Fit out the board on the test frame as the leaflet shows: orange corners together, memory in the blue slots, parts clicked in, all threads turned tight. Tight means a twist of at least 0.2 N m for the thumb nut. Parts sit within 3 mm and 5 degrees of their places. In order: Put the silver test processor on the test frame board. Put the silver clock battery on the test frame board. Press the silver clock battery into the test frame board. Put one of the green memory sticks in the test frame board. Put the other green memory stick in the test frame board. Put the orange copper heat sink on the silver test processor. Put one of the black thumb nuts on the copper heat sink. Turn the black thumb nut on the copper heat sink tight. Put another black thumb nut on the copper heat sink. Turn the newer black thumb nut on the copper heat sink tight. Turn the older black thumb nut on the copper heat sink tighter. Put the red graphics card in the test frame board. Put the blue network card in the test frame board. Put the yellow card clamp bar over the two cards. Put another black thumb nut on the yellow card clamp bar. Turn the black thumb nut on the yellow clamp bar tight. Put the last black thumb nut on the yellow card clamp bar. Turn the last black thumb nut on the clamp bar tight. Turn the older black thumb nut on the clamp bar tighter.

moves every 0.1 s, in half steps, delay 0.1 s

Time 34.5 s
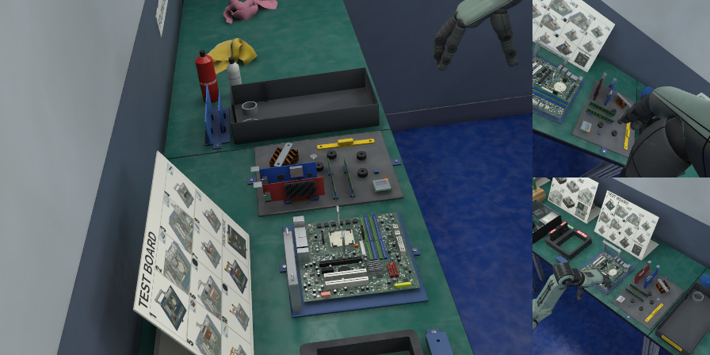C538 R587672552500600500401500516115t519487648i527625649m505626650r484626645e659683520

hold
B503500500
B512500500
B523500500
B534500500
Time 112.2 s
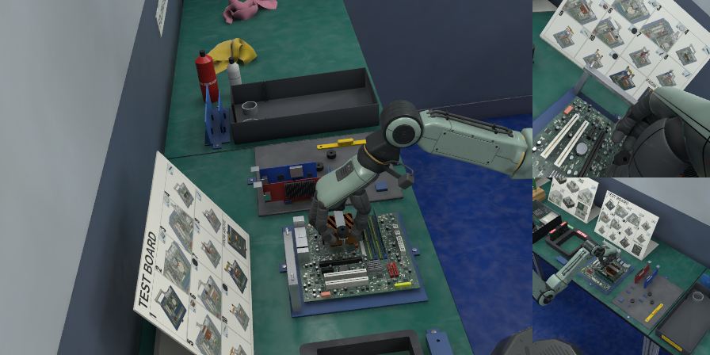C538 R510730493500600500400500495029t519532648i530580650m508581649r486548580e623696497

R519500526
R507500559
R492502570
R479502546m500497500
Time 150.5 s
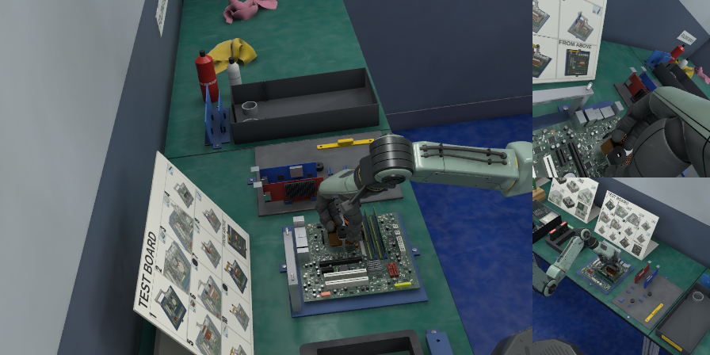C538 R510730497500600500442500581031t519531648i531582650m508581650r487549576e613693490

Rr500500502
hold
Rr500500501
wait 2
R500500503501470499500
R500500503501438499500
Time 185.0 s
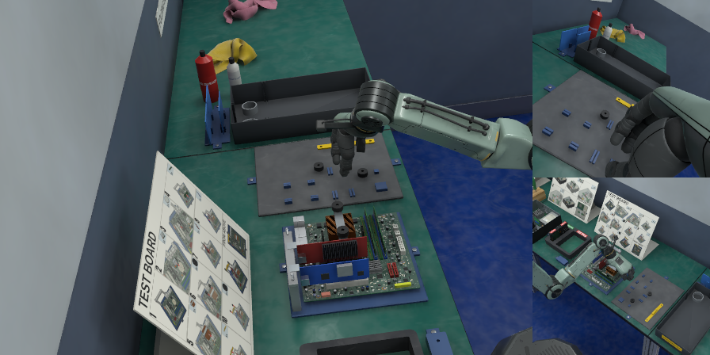C538 R515720542485599500495499600022t520536648i531577650m509577650r487549579e611692500

R509506604503502491500
R510506603501500490500
R509504602500500492500
R507504603501502493500
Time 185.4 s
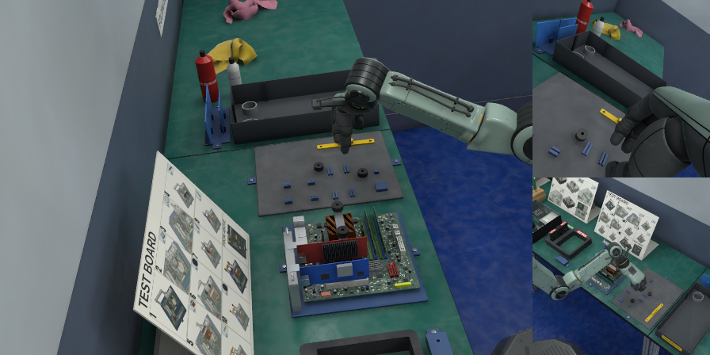C538 R518722565492600500496500600022t520536648i531577650m509577650r487549579e607690508

R507504603501502493500
R507506603501502493500
R507510597501502493500
R507530580503502494500
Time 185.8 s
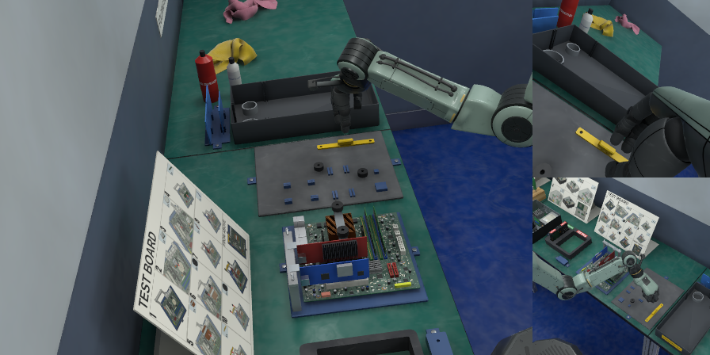C538 R520723588498600499497501600022t520536648i531577650m509577650r487549579e601686518

R503548558503500497500
R501552528501500499500
R499544507
R499524499
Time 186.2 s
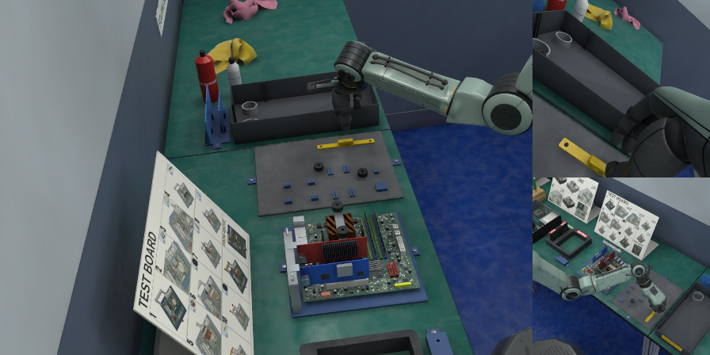C538 R521733599501600499497501600022t520536648i531577650m509577650r487549579e599683524

hold
hold
hold
hold
R499502499
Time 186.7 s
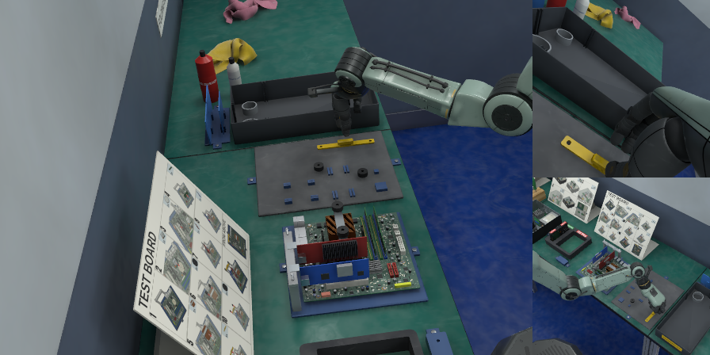C538 R521735598500600500497500600022t520536648i531577650m509577650r487549579e599683524

hold
hold
R500502500t500499500i500499500
R500516500t499500500m500499500
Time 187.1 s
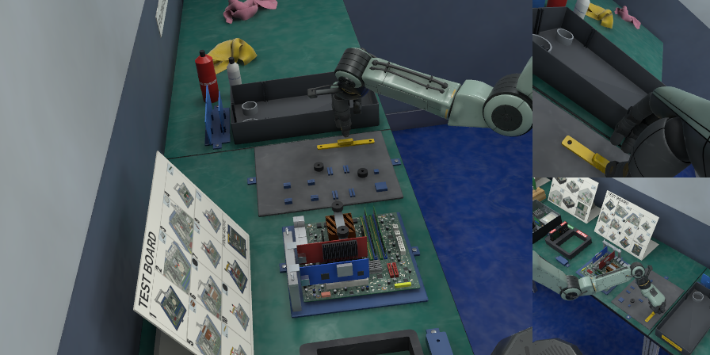C538 R520735598500600500497500600022t520536648i531577650m509577650r487549579e599683524

R500530500
R500536500t500501500
R500534500
R500526500
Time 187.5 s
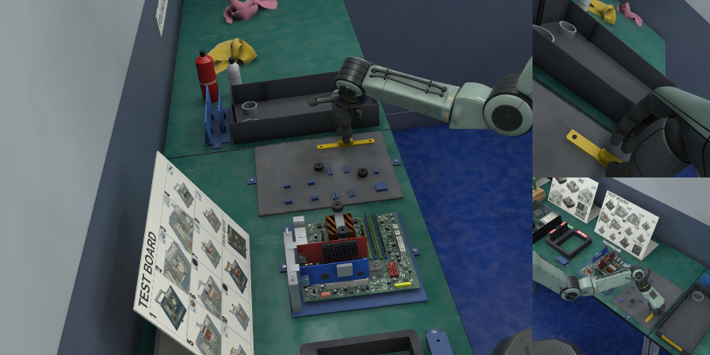C538 R520742598501600500497500600021t519536648i531576650m508576650r487549579e599683523

R500518500
hold
R500502500
hold
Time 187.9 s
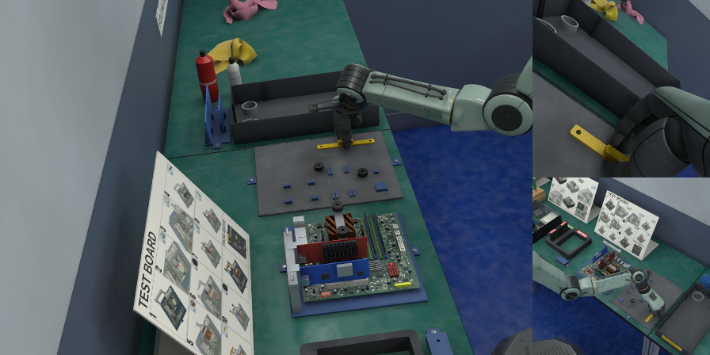C538 R520745598501600500497500600020t519536648i531576650m508576650r487549579e599683524

hold
Ri500498500m500498500
Rt500504500i500495500m500495500
Ri500495500
Rt500504500i500494500m500495500
Rt500504500i500494500m500495500
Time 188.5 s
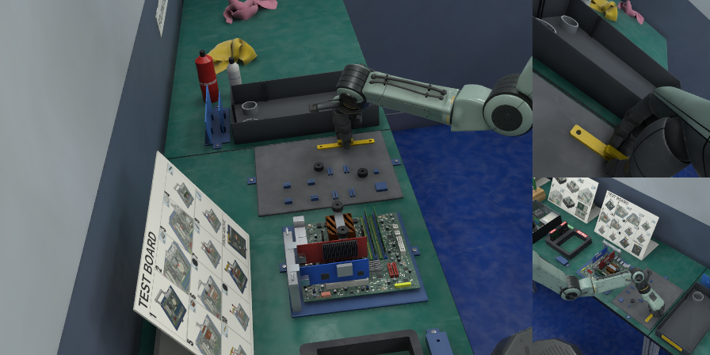C538 R520745598500600500497500600013t520540648i531571650m508572650r487549579e599683524

Ri500494500m500495500
Rt500499500i500499499m500498500
Rt501506498i499496498m499498498r500500499
Rt501514495i499494497m499495497r500500496
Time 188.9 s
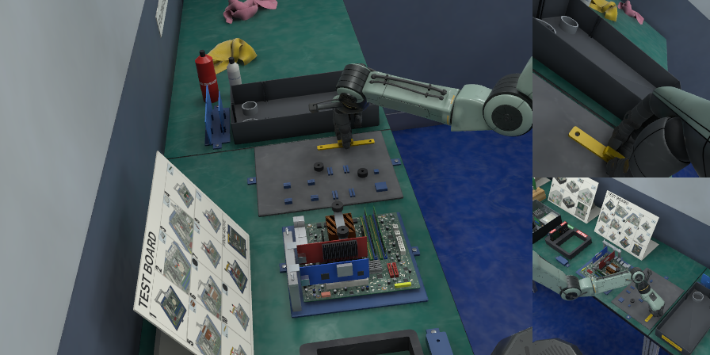C538 R520745598500600500497500600010t519539649i531568650m509568650r487549579e599683524

Rt502519494i498492497m499493496
R500496500i498491497r500500496
R500478497r500500497
R498454496500498500500t502516495r500500497
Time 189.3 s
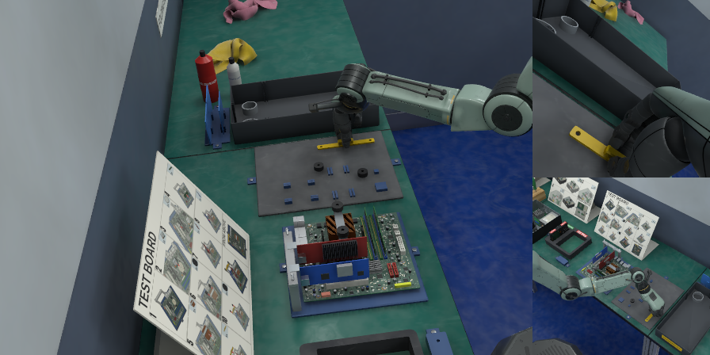C538 R520744598500600500497500600007t519542648i531568650m508568649r487549575e599683523

R495434487500494500500r500500497
R492422473500490500500r500501497
R486426448500480500500
R477440426499472499500r500501497
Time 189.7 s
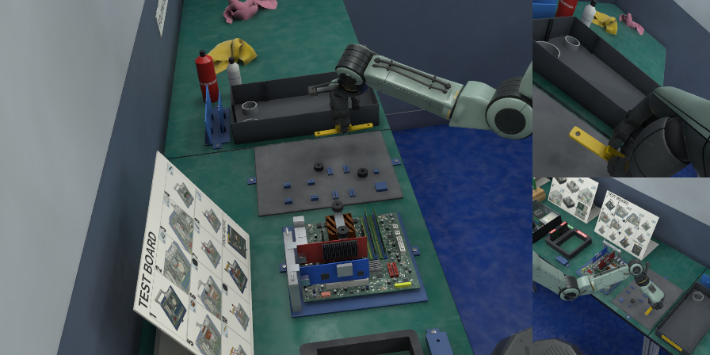C538 R519729594500600501491499600007t519542648i531568650m508568649r487549571e600684522

R470460412499466499500
R469476405499464499500
R470484403499462499500r500501498
R469486402499462499500
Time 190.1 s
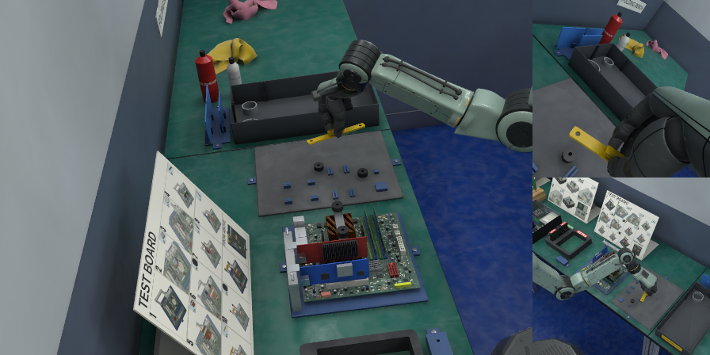C538 R513721574500600501466500594007t519542648i531568650m508568649r487550569e602687515

R469486402499462501500
R470486400499462501500
R469486402499462499500
R469486402499462499500
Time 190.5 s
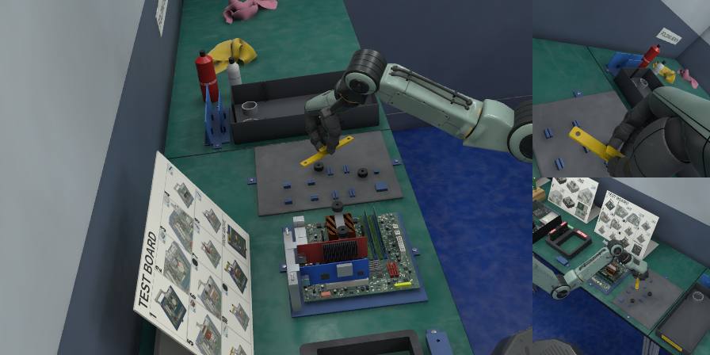C538 R506718553500600501441499580007t519542648i531568650m508568649r487551567e605690508

R469486402497462500500
R469486402497462500500
R469486402499462501500
R469484402499462501500
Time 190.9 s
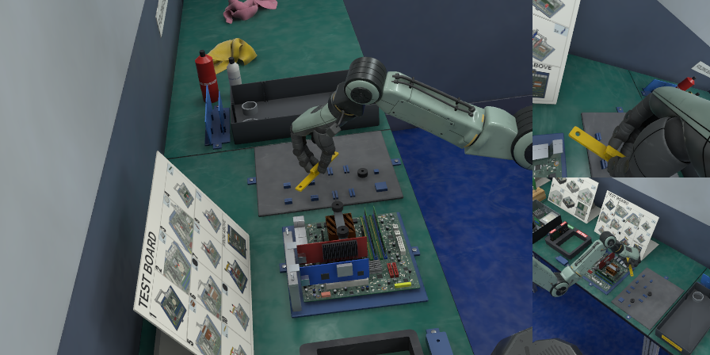C538 R499714531501600501420500560007t519542648i531568650m508568649r487551567e604690503

R469484402497462500500
R467486403497462500500
R469486405499462501500
R470484403499462501500
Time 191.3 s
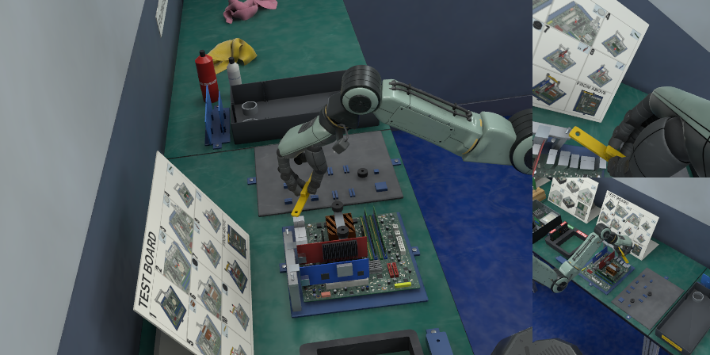C538 R492711509500600501406500535007t519542648i531568650m508568649r487551567e601689499

R469488402499462499500
R469494405499462499500
R472510413499466501500
R477528429499472501500
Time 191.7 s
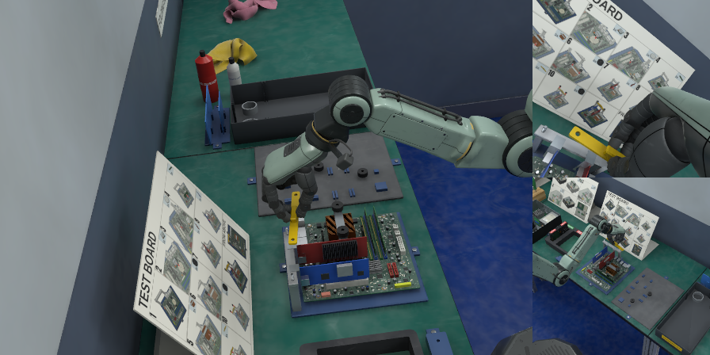C538 R486709488501600501400500506007t519542648i531568650m508568649r487551567e595686495

R487540455497482500500
R494540480
R497526494499498501500
hold
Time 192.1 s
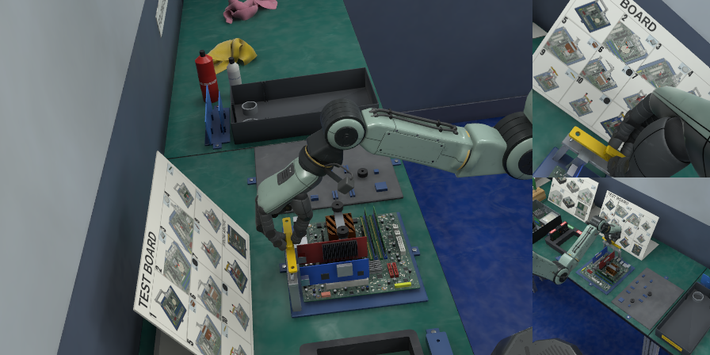C538 R483717479501600501400501495007t519542648i531568650m508568649r487551567e594685492

hold
hold
hold
R500504500496502504500
R500506500495504509500
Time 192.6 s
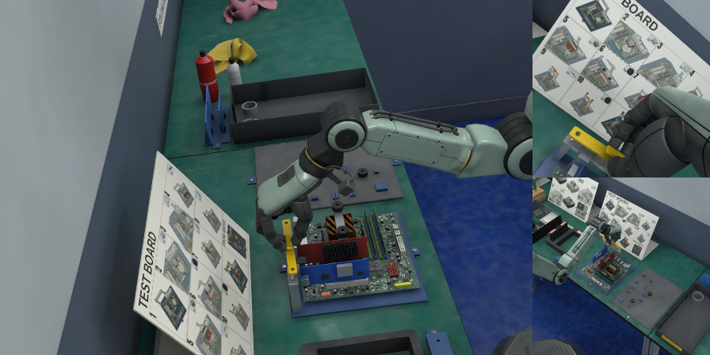C538 R483718479500600500400500495007t519542648i531568650m508568649r487551567e595685492

R500508500
R500508500
R500510500t501516495r500501500
R499508501
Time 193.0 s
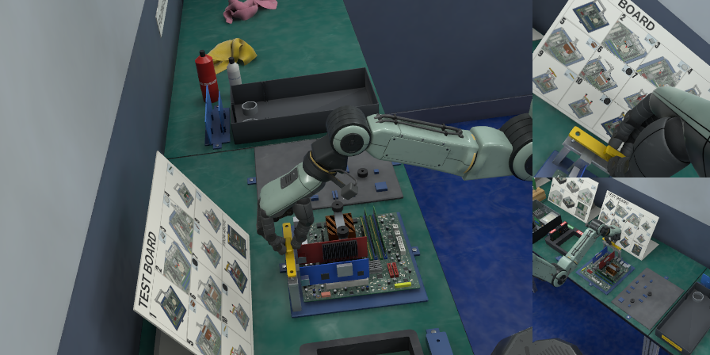C538 R483720479496600498400496496007t519542648i531568650m508568649r487551567e597687493

R500506500
R500506500
R500508500
R500510500
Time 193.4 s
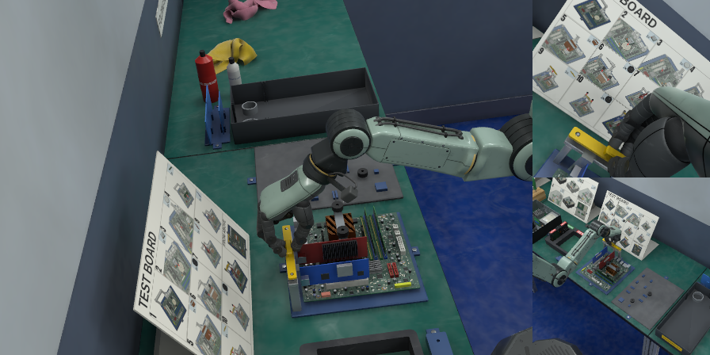C538 R482721479496600498400496496007t519542648i530567650m508568649r487552567e597687493

R500514500
R501516501
R501510501
R500502500
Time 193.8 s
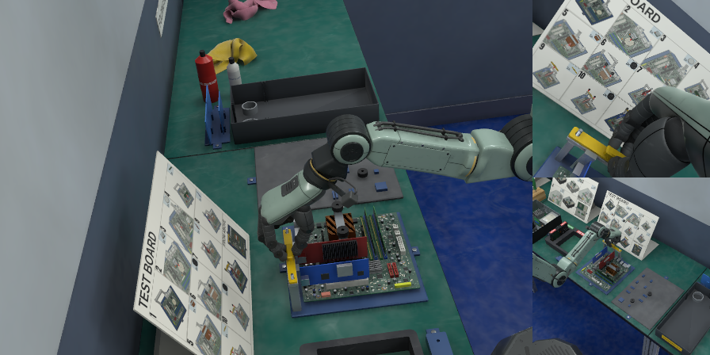C538 R482724479496600498400496496007t519542648i530567650m508568649r487552567e598687493

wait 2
Rt501508498i499496499m500496499
Rt500501500i500500501m500499500
Rt500499500i500501500m500501500
hold
Rt500499499i500501499m500501499
Rt500499500i500501500m500501500
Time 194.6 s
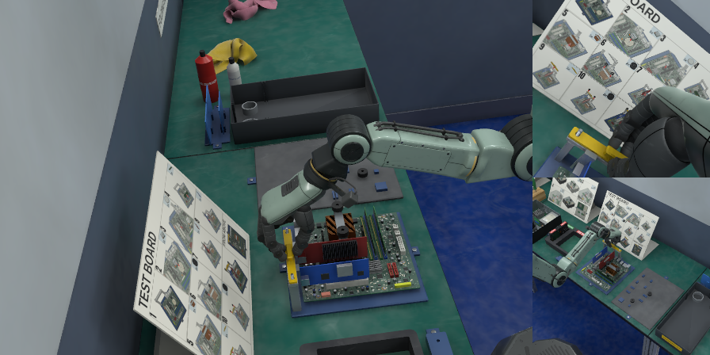C538 R482724479496600498400496496010t519540648i531569650m508570650r487552567e598687493

Rt500495500i500506500m500506500r500500501
Rt500494501i500507500m500507501r500498506
Rt501496500m500505500
Rt501499500r500499506
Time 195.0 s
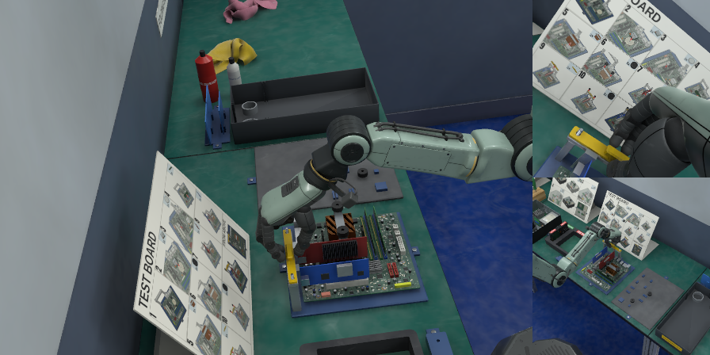C538 R482724479496600498400496496019t519536648i531574650m508574650r487551569e598687493

R500488500r500499506
R500466500t500501500r500499506
R508454515500506500500
R522456540499518499500
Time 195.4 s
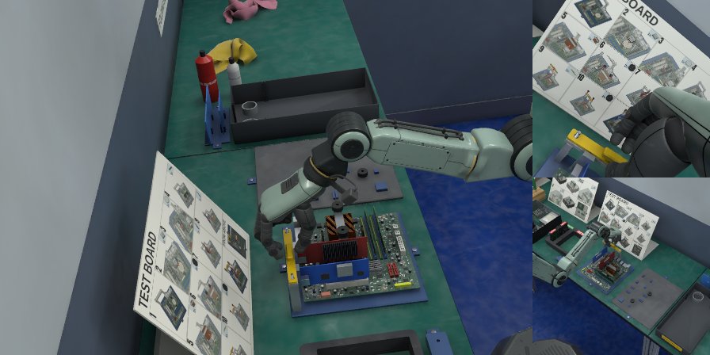C538 R482721479496600498400496497022t519535648i531576650m508576649r487549577e598687493

R534474563500530497500
R542496581501538499500r500499501
R546512588501542499500
R548516589500542497500
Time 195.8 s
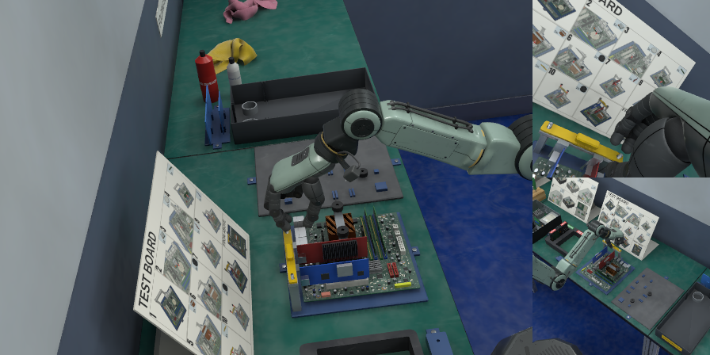C538 R489715492496600499402496517022t519536648i531576650m508576649r487549579e602689495

R546516588500542497500
R547518591503542497500
R547518591503542497500
R548516589500542497500
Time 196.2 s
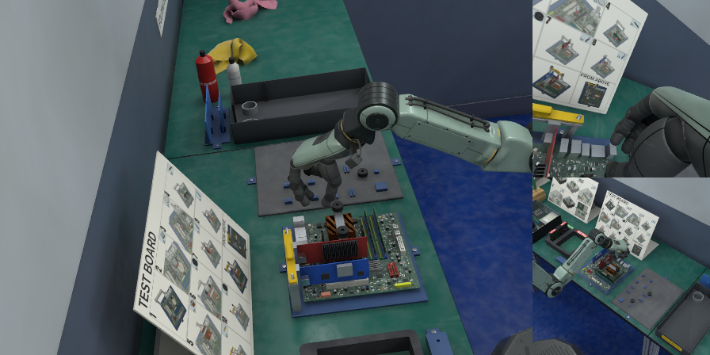C538 R500718512497600500412498547022t519536648i531576650m508576649r487548580e610692498

R548516589500542497500
R547516591501544499500
R548516592503544497500
R547518591501542496500
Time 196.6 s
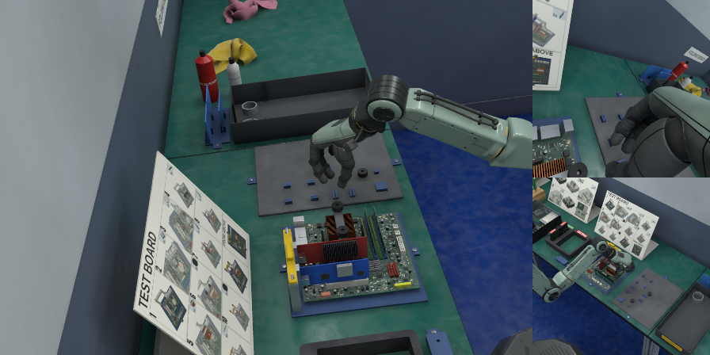C538 R510722531498600499431499573022t519536648i531576650m508576649r487548580e615694500

R548518589500542497500
R548516589501542499500
R545522584501540499500
R539530575501536499500
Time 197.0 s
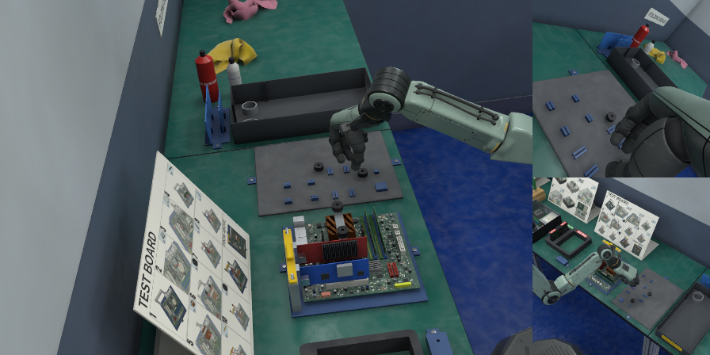C538 R521725551499600499458500591022t519536648i531576650m508576649r487548580e617694504

R529538557501526499500
R515542531501514499500
R506534511501506499500
R501516501
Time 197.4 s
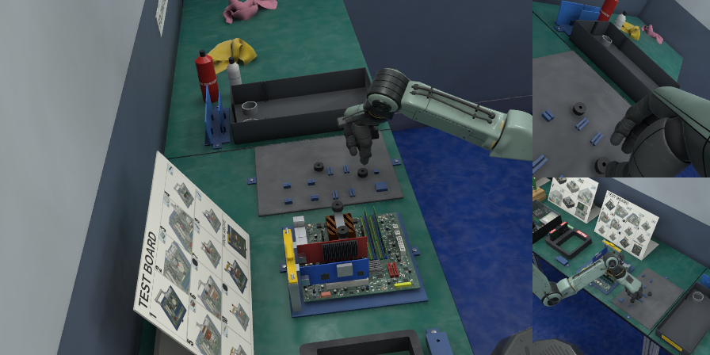C538 R527733563500600499477501597022t519536648i531576650m508576649r487548580e618694506

hold
hold
R500516500t500496500i500504500m500504500
R500532503t500494500i500506500m500506500
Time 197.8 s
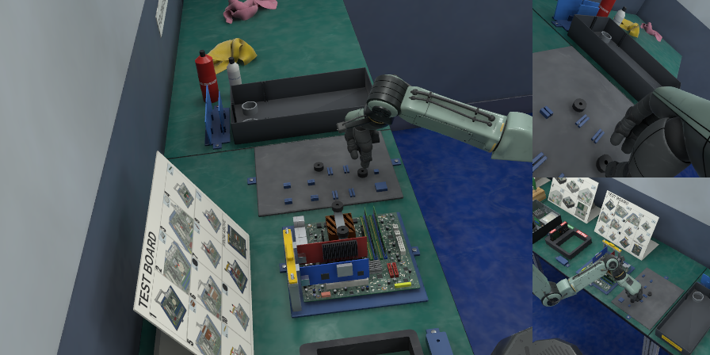C538 R527735564500600500477500597022t519536648i531576650m508576649r487548580e618694506

R500538503i500505500
R500534500
R500528500
R500518500
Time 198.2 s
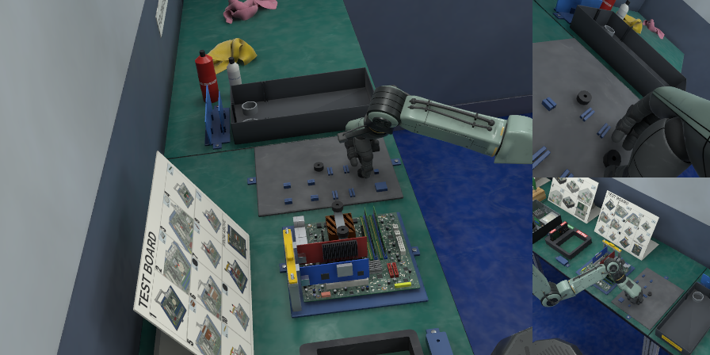C538 R527742564500600500477500597033t519530648i531582650m508582649r487548580e619694506

R500508500
hold
hold
Rt500501500i500498500m500499500
Rt500505500i500495500m500496500
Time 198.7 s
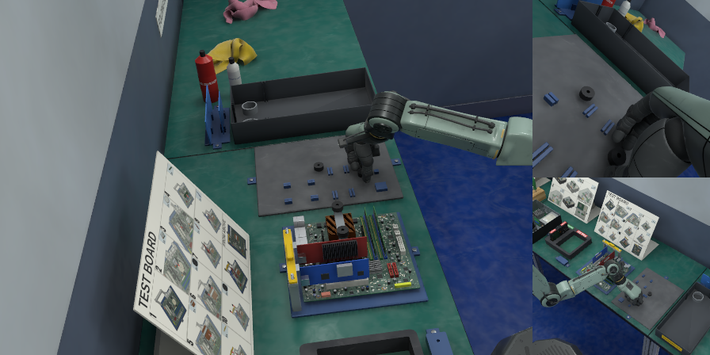C538 R527745564500600500477500597033t519530648i531582650m508582649r487548580e619695505

Ri500495500
Ri500494500m500496500
Rt500503500i500494500m500496500
Rt500503500i500494500m500496500
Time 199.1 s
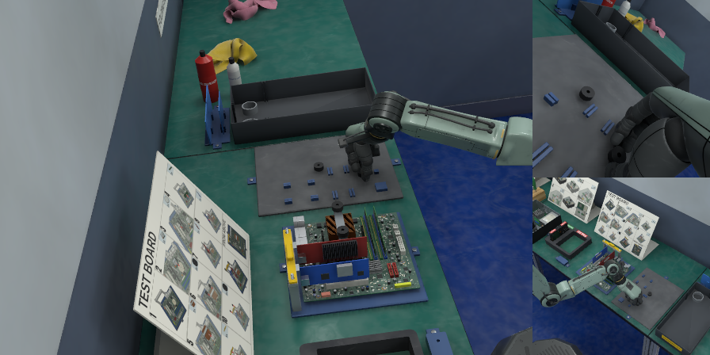C538 R527745564500600500477500597023t519535648i531576650m508578649r487548580e619695505

Rt500503500i500494499m500496500
Rt500499500i500494499m500496500
Ri500499499m500496500
Rm500496500
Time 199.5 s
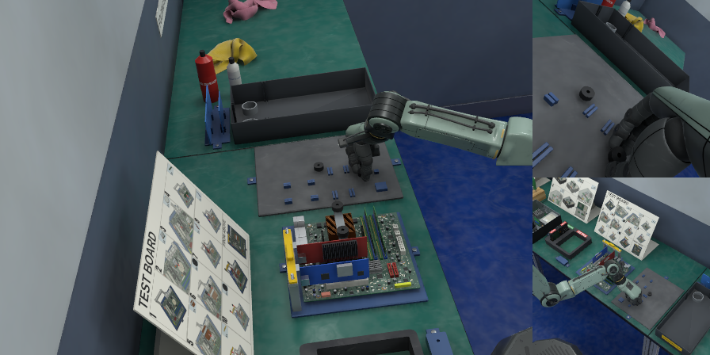C538 R527745564500600500477500597018t519535649i531570650m508573650r487548580e619695505

Ri500501500m500495500
Rt500504499i499498500m500499499
Rt501510498i499496499m500498498r500501497
Rt501515496i499494498m500496497r500500496
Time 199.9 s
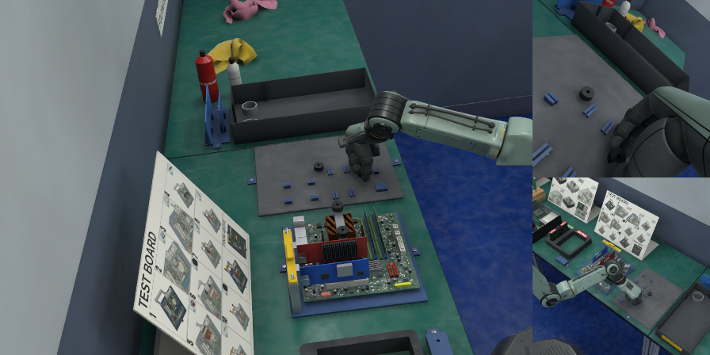C538 R527745564500600500477500597017t519534648i531571650m508571650r487548580e619695505

R500498500t501511497m500496498
R499478499t500510498r500500496
R498452496t500509498
R492428485500494500500r500500497
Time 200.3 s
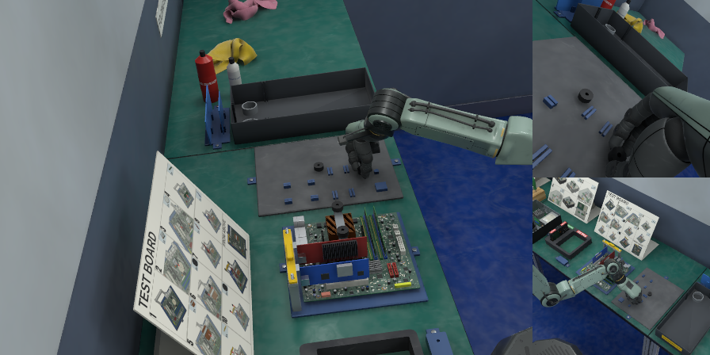C538 R527741564500600500477500597015t519536648i531570649m508571649r487548575e619694505

R486418468501488499500t501510497m499495498r500501497
R476424444501478499500t501512497i499494498m499494498r500501497
R467440425499468499500t501513496r500501497
R462460409499464499500t501513496i499493498m500493497r500501497
